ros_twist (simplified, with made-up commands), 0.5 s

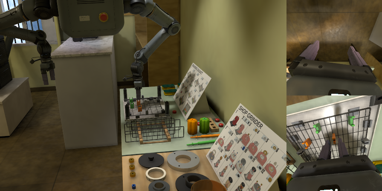R 221 -262 83, 0 0 -100, 99 -11 0, 26. L 251 310 251, 0 0 -100, 96 -28 0, 94. Base. Camera -1559 19 742, 93 -16 -34, -19 -98 -4

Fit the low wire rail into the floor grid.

right_twist: {linear: {x: -0.057, y: -0.006, z: 0.020}, angular: {x: 0.00, y: 0.00, z: -1.00}}
right_gripper: {position: 0.020}
left_twist: {linear: {x: 0.000, y: 0.000, z: 0.000}, angular: {x: 0.00, y: 0.00, z: 0.00}}
left_gripper: {position: 0.094}
cmd_vel: {linear: {x: 0.000, y: 0.000}, angular: {z: 0.000}}
